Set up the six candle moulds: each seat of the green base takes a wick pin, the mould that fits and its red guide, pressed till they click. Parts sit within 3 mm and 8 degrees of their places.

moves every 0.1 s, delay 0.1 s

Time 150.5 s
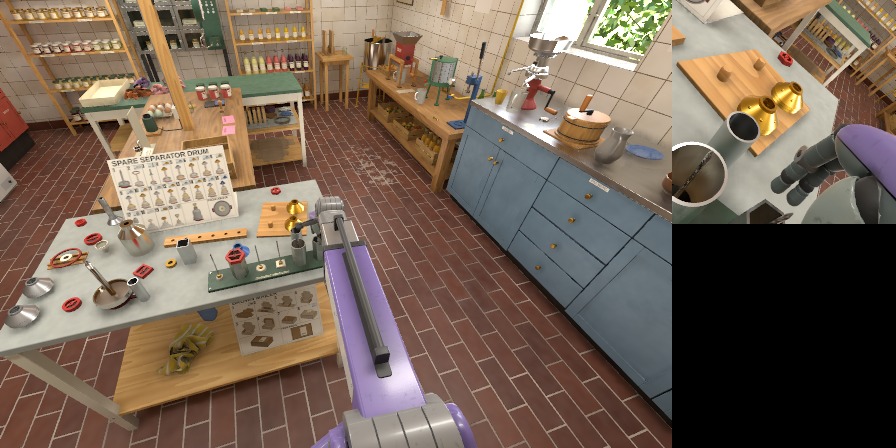C542 R484676432500600500472500596041t515520622i524575623m506576623r491532578l481532570e500625381

Rt500510500i500490500m500490500
Rt500502499i500499500m500499500
Rt501510497i499495499m500496499r500499497l501500498
Rt500501500i500498500m500498500r500499500l501500500
Rt500502500i500496500
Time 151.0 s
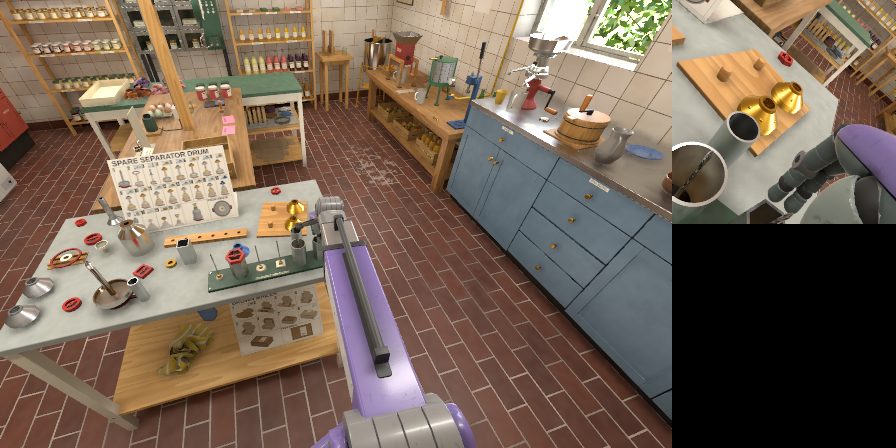C542 R484676432500600500472500596021t516531621i523566623m506567622r491531577l482532569e500625381

Rt499500502m500497501r500500501
Rt500506498i500497499m500497499r500500499
Rt500499500i500499500m500499500r500501500
Rt500501500m500499500
Rt501508498i500496500m500496499r500499497l501500499
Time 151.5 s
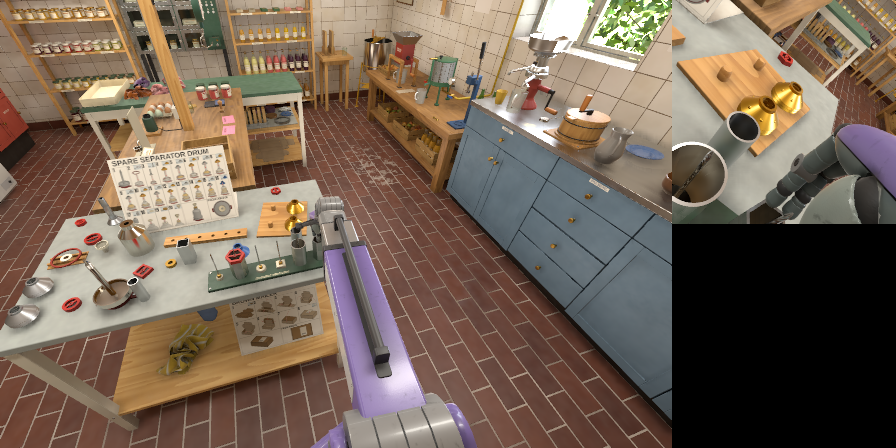C542 R484676432500600500472500596018t515531621i523564623m506564622r492532578l482532570e500625381

Rt500499501i501500500m500500501r500500499l500501501
R500501500i500501500m500501500
R500507500i500503500r500500501
R500513500i500502500m500502500l500500501
R501511499t500498500i500502500
